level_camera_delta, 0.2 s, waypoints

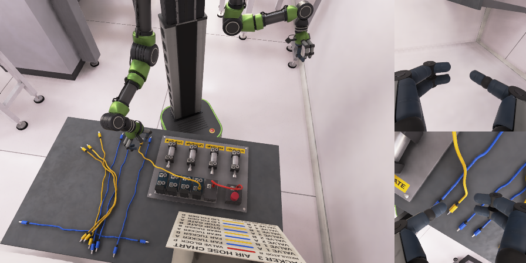R -263 1003 513, 5 99 -15, -78 -5 -62, 44, tips 0 -31 129, 12 30 130, -12 30 130. L 574 784 896, 18 47 -86, 3 88 48, 31, tips 0 24 129, 12 -24 130, -12 -24 130. Base. Camera 1073, 2 86 51, 100 -2 0

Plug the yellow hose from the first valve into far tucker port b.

R494489506505531501496t500502500i500498500m500497500 L500500500500500500501t500500500i500500500m500500500 B500500500
